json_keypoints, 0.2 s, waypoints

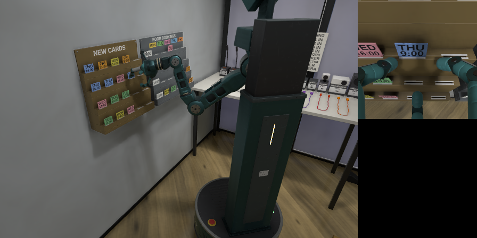R 323 535 1018, 57 58 -58, 42 -81 -41, 68, tips 0 -43 152, 36 21 152, -36 21 152. Base. Camera -864 528 1367, 87 -16 -46, -19 -98 -1
{"arm": {"points": [254.1, 464.6, 1087.1, 304.5, 570.2, 1035.9, 341.1, 499.2, 1000.1], "thumb": [0.0, -42.6, 152.4], "index": [36.2, 20.9, 152.4], "middle": [-36.3, 21.0, 151.9]}, "base": [0.0, 0.0, 0.000]}

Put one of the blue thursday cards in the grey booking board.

{"arm": {"points": [259.4, 481.2, 1084.1, 309.4, 587.3, 1033.4, 346.4, 516.3, 997.3], "index": [35.7, 20.6, 152.4], "middle": [-36.6, 20.7, 151.9]}}
